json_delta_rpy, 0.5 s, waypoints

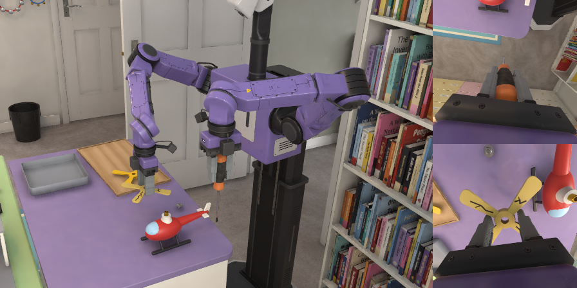R 486 -5 127, 0 1 -100, 12 99 1, 49. L 444 321 320, -1 0 -100, -98 17 0, 30. Base. Camera 1111 1177 939, -55 -71 -44, -81 59 4

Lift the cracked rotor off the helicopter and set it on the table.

{"right": {"position": {"x": -2.3, "y": -46.5, "z": -100.7}, "rotation": {"roll": -0.5, "pitch": 0.0, "yaw": -0.6}, "grip": 0.42}, "left": {"position": {"x": 0.2, "y": 0.2, "z": -0.1}, "grip": 0.22}, "base": {"forward": -0.1, "left": 0.0, "turn_left": 0.0}}
